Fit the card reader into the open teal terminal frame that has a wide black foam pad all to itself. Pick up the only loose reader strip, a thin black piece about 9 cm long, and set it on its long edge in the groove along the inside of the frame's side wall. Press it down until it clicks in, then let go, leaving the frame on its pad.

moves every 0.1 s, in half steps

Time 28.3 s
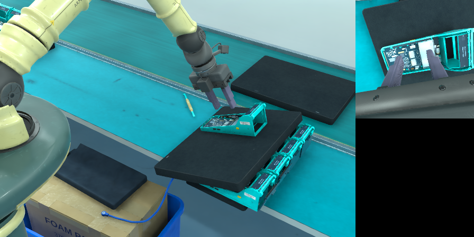C535 R533689522542590491575459448044e461576506

R520538508476514518500
R512530502488506510500
R506520498496502504500
R504514496
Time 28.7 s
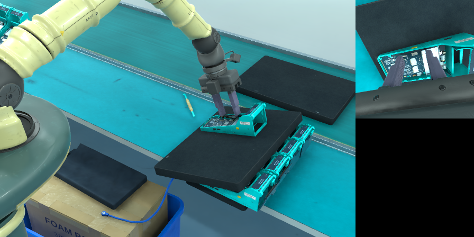C535 R536695523532592478575461447041e468588507

R502512498
R502510500
R502510500500500500500
R502512498
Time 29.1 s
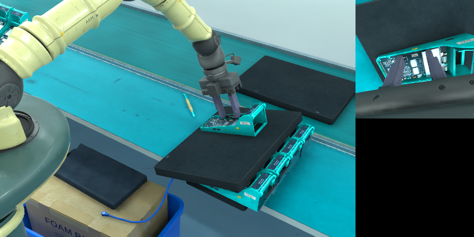C535 R537697523533592478575460447041e469589507

hold
hold
R500504500
R498494500500500500508
R490476500506496496500
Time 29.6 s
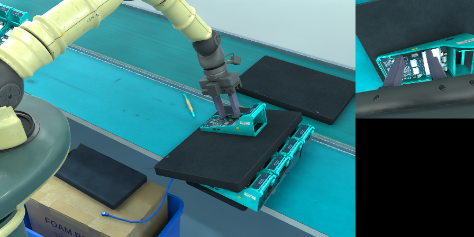C535 R537696523533592478575460447041e468588507

R482458498514492490529
R476450492524488482500
R474452489530484475510
R476460488526486479500
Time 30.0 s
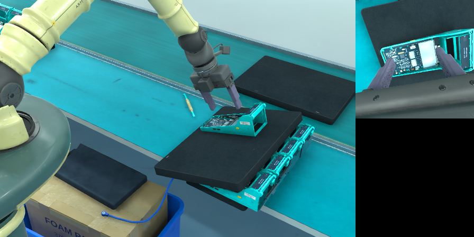C535 R533688522543590492575459447079e459573506

R482472490520490486500
R494486496510494492500
hold
R500498500500500500500
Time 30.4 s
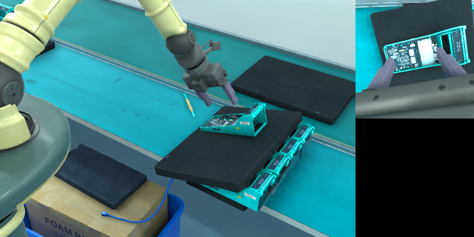C535 R530683521552585506574459447080e454569507

hold
hold
hold
hold
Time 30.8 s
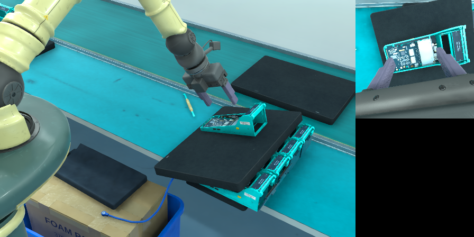C535 R530683520552586506574459447080e454569507

hold
hold
hold
hold
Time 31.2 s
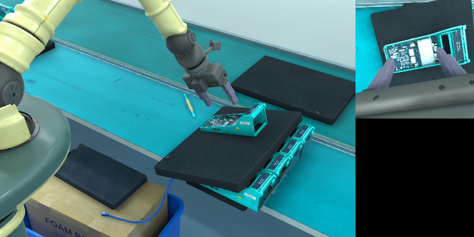C535 R530683520551586506574459447080e454569507

R500500500
done
